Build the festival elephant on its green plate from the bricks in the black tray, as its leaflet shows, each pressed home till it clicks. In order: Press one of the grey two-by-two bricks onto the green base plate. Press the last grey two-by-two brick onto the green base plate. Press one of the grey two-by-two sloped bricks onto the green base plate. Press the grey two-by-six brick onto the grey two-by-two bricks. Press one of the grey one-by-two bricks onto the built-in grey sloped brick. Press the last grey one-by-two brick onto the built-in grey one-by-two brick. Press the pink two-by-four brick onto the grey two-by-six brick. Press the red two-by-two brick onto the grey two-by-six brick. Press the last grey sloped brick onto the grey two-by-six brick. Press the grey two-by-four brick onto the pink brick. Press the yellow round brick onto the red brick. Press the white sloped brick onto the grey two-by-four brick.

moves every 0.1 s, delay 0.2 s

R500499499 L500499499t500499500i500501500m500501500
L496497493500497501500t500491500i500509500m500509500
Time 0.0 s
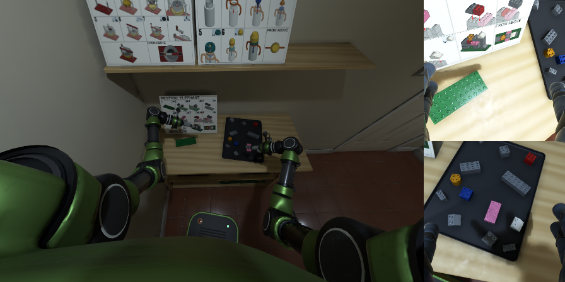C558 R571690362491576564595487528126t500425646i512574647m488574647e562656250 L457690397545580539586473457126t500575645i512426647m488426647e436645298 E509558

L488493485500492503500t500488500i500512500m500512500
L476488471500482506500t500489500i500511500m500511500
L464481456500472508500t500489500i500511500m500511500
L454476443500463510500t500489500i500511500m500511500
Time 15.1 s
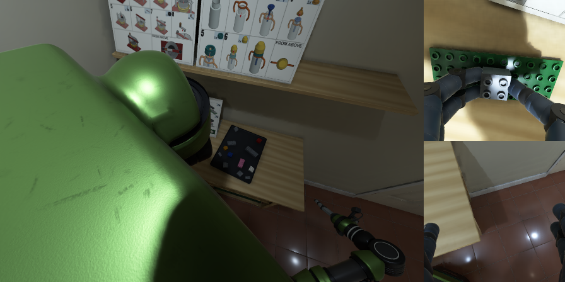C559 R645690264542576549584488447126t500425646i512574647m488574647e556656198 L439734397500600500599500487025t500522644i512480645m488480645e457643330 E558559

hold
L500504498
L500497498
L500496498
L500497498499499499500
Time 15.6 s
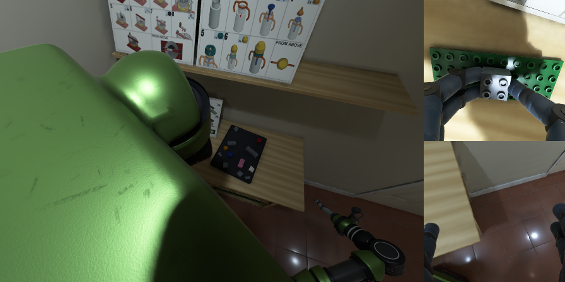C559 R645689264542576549584488447126t500425646i512574647m488574647e556656198 L439733396500600500599500487025t500522643i512480646m488479645e458644328 E558559

L501499498
L500502497
L500506497
L500510498
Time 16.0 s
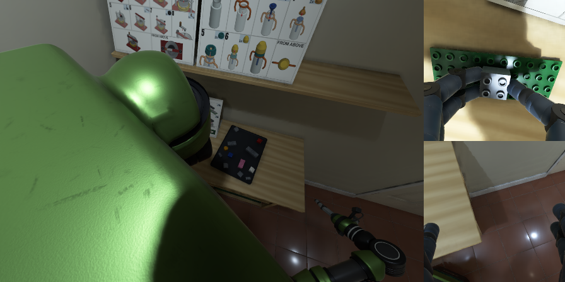C560 R646689263543576549584487447126t500425646i512574647m488574647e556656196 L440733395500600499599500488025t500521643i512479646m488479646e458645326 E558559

L500513498500500500500
L500516498
hold
hold
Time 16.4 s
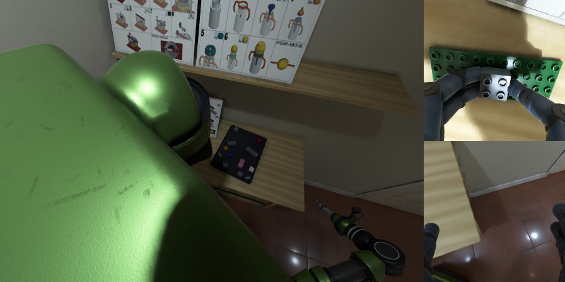C559 R645690264542576549584488447126t500425646i512574647m488574647e556656198 L439734397500600499599500488025t500521643i512480646m488479645e457644329 E558559

hold
hold
L500505497
L500497497
L500496497
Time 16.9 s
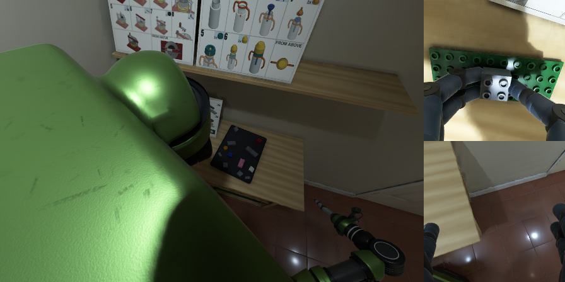C559 R645690264542576549584488447126t500425646i512574647m488574647e556656198 L439734397500600500599500488025t500522643i512480645m488480645e457644330 E558559

hold
L500499496
L500502496
L500506497
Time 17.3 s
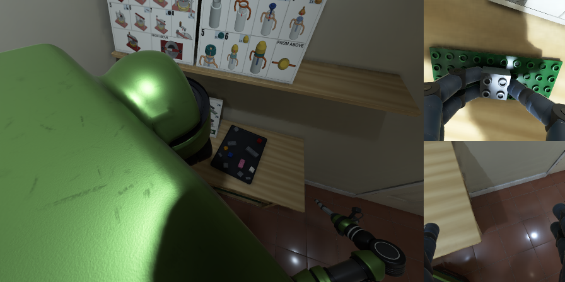C560 R646689263543576549584487447126t500425646i512574647m488574647e556656196 L440733395500600499599500488025t500522643i512479646m488479646e459645326 E558559

L500510498i500523491m500522492
L500513499
L500514498
hold
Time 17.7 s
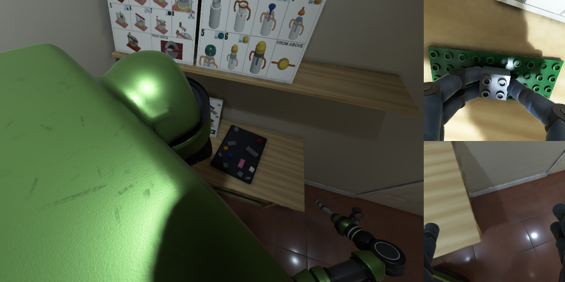C559 R645689263543576549584487447126t500425646i512574647m488574647e556656197 L439734396500600499599500488025t500521643i512479646m488479646e458644328 E558559

L501513498
hold
hold
hold
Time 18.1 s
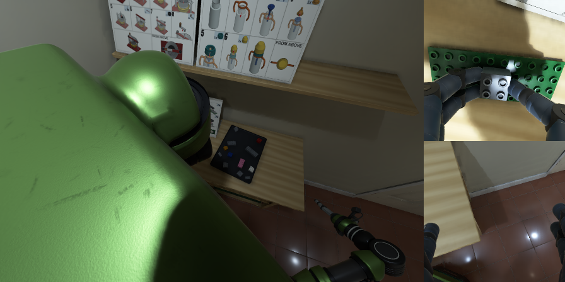C559 R645690264542576549584488447126t500425646i512574647m488574647e556656198 L439734397499600500599501488025t500522643i512480645m488479645e457644329 E558559

L501514498500500501500
L501516498501500502500
hold
L501516498500500502500
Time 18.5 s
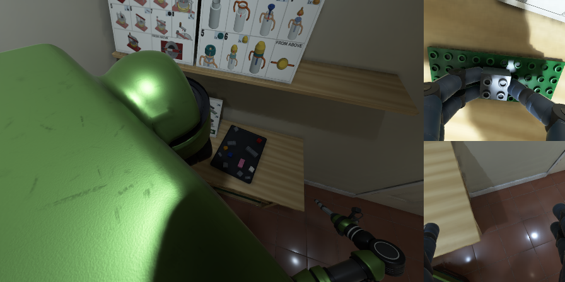C559 R645690264542576549584488447126t500425646i512574647m488574647e556656198 L439734397499600500599501488025t500521643i512480645m488479645e458644329 E558559

hold
hold
hold
L500508499500500500500
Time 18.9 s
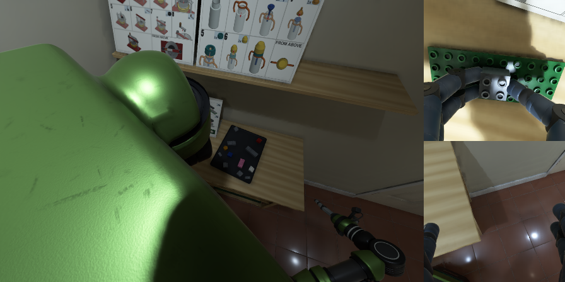C559 R645690264542576549584488447126t500425646i512574647m488574647e556656199 L439734397497600501599503488025t500521643i512479645m488479645e458645328 E558559

L500501499
L502497498500498500500
L506495496500495500500
L518494490500485500500
L531493483501475500500
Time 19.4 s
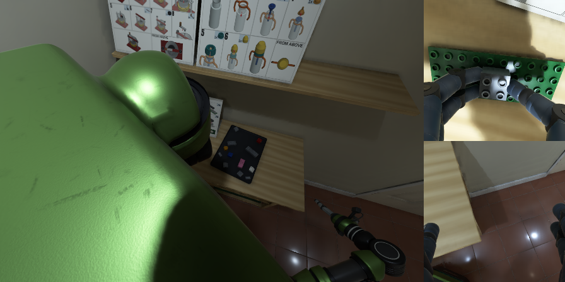C559 R646689263543576549584487447126t500425646i512574647m488574647e556656197 L440734395497600501599503488025t500521643i512479646m488479645e459646325 E558559

L544495476501465500500
L551496474501459500500
L554498473500456499500
L555499474500455499500
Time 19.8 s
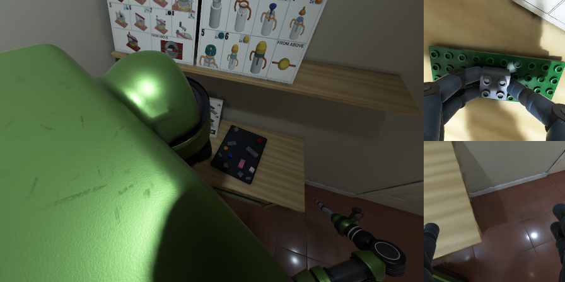C560 R646689263543576549584487447126t500425646i512574647m488574647e556656196 L448733391497600500599503511025t500521643i512479646m488479646e467652313 E558559

L555500474501455499500
L555499473501455499500
L555499472501454499500
L554499473501455499500
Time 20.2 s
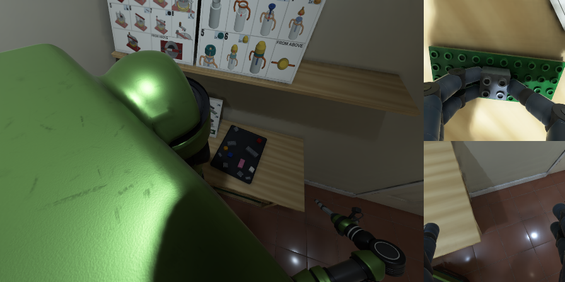C560 R645689263543576549584487447126t500425646i512574647m488574647e556656197 L467733382497600498579504561025t500521643i512479646m488479646e478657289 E558559

L548501476501460499500
L540503481502467499500
L527504487502478499500
L515505493501488499500
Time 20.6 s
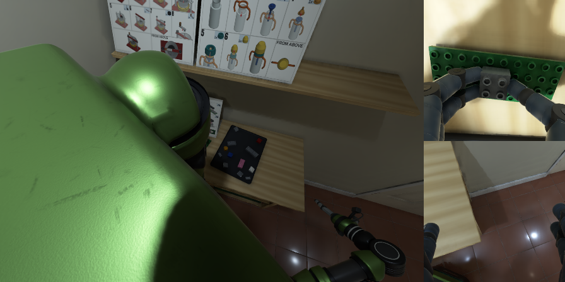C559 R645689263543576549584487447126t500425646i512574647m488574647e556656197 L484733375498600497542504591025t500521643i512479646m488479646e480657275 E558559

hold
hold
L500501499
hold
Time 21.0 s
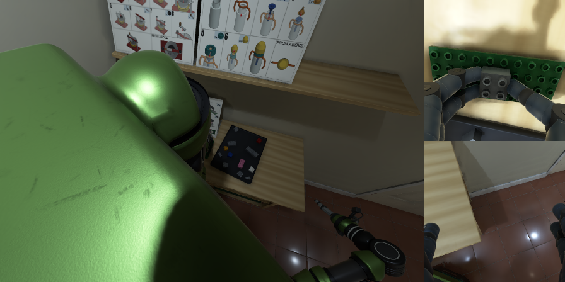C559 R645689263543576549584487447126t500425646i512574647m488574647e556656197 L489734372498600498529503596025t500521643i512479646m488479646e479657273 E558559

hold
L499503499
L499506499
L499509500498499501500
L500512500497499502500
L500512500496500502500
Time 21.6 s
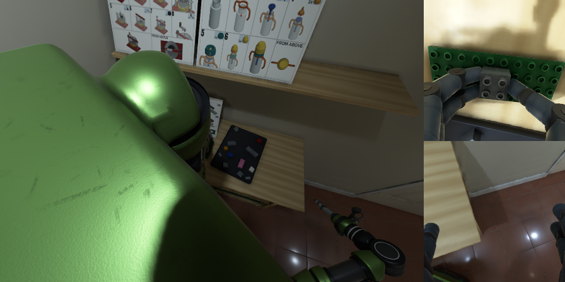C559 R645689263543576549584487447126t500425646i512574647m488574647e556656197 L489734373499600498529503596025t500521643i512479646m488479646e479657274 E558559

hold
L499512499
hold
hold
